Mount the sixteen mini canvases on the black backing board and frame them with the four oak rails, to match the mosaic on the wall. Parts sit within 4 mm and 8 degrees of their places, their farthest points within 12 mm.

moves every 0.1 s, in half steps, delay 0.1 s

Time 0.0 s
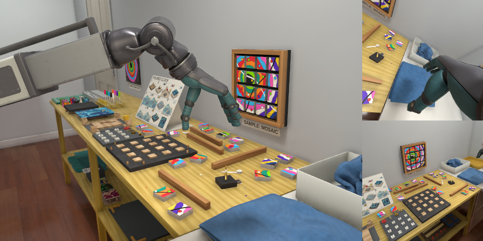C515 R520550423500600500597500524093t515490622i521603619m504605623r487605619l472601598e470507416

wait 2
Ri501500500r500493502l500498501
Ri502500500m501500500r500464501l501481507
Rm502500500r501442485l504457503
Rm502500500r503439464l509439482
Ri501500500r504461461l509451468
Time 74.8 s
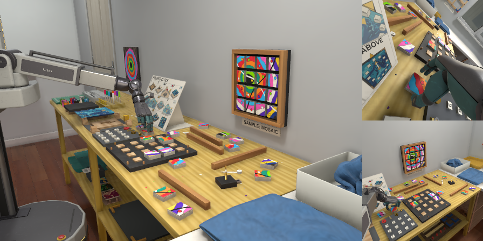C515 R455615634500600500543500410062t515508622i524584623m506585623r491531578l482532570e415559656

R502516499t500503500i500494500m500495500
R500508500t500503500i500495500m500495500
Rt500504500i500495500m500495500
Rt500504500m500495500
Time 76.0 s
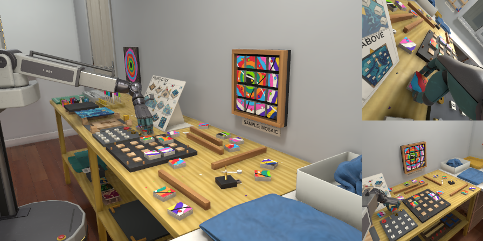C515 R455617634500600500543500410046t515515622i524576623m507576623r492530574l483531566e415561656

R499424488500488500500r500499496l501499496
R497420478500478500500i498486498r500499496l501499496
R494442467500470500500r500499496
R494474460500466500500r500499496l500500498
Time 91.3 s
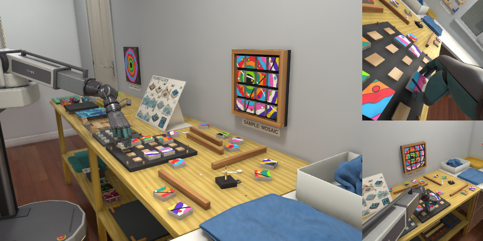C515 R440608560501600499552499415046t515514622i524575623m506575623r492529564l483531556e400553593

R501514504502502503500
R500514503
R501514502501500502500
R501514502
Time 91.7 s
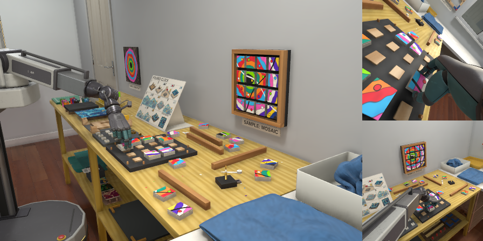C515 R440610561500600500552500414046t515514622i524575623m506575623r492529564l483531556e400555593

R501512502
R500510500
R500508500
hold
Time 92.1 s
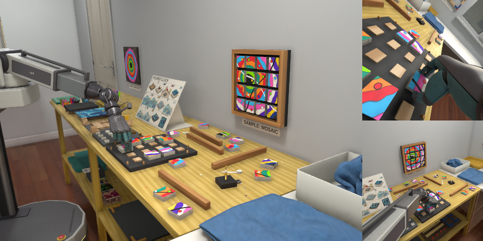C515 R440613561500600501552501414046t515514622i524575623m506575623r492529564l483531556e400557592

R503506500
hold
hold
Rt501520496i498488498m500491498r500500499
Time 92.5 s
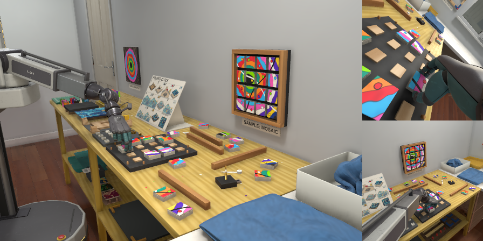C515 R440613561499600501552501414048t515514622i524577623m506577623r492529564l483531556e400557592

R501502502t500507499i499496499m500497499
R501500502t500499500i500501500m500501500r499500500
Rr499500500
R502496499t500499500r500501500
R502490499t500499500i500501500m500501500r500500499
R501482502t500497500i500503500m500503500r500500499
R502476499t500494500i500507500m500507500r500500503l500500502
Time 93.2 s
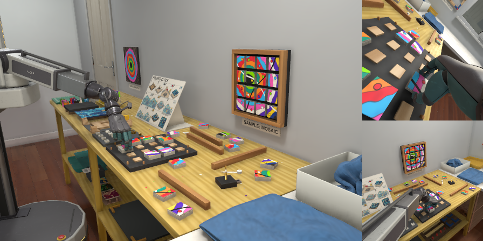C515 R440611561499600501552501414051t515512622i524578623m506578623r492529564l483531556e400556592

R508478487496500498500t500492500i500511500m500509500r500499506l500500508
R516484471491500494500t500495500m500508500r500501509l500500510
R521496463487500492500t500499500l500501510
R521504463487500492500t500502500r500502505l500501506
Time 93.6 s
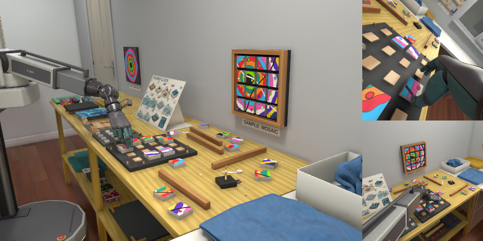C515 R442607556502600496552496415068t515505622i524588623m506587623r492529572l482531564e401553591

R513510476491500494500r500501503l500501504
R506514491i499499500r500501503
R502520499l500501502
R500524503l500501502
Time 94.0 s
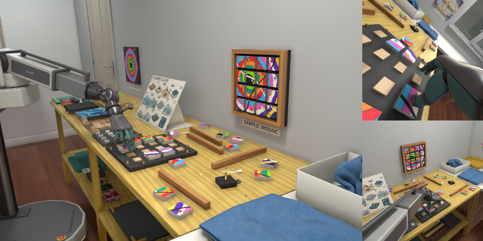C515 R445609552506599491552490415067t515506622i524588623m506588623r492531577l482532569e402556589

R501526502t500501500
R503530500498500501500
R502530499
Rt500498501
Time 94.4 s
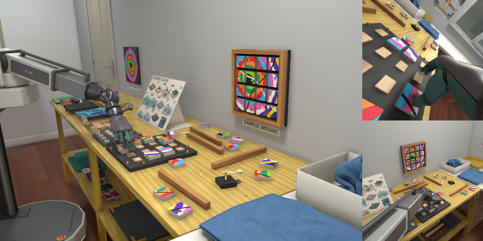C515 R444610553505600493552492415064t515509621i523588623m506588623r492531578l482533570e403557588

hold
Rt500496501
R502524496t500494502i500502500m500502500
R502504496t501492502i500503500m500503500
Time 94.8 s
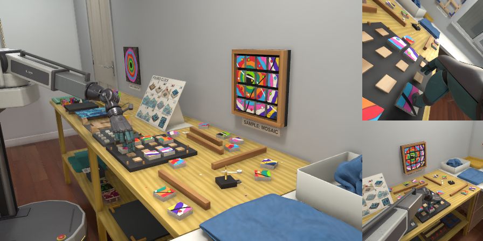C515 R444610553504600494552493415065t515509621i523588623m506588623r492531578l482533570e403557588

R499478498493500497500t501491502
R481456504497492500500
R458444510502482503500t500499499
R445462512506478505500t499503499
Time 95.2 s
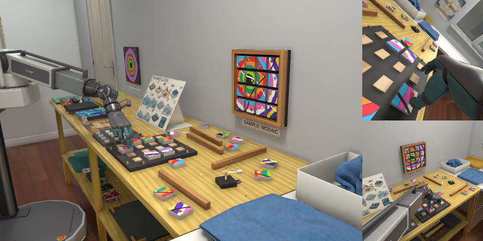C515 R442604553504600494556493417076t516500623i523591623m506591623r492531578l482533570e400553588

R445486512507478507500
R456496511506482505500
R468500510505486504500
R485500506
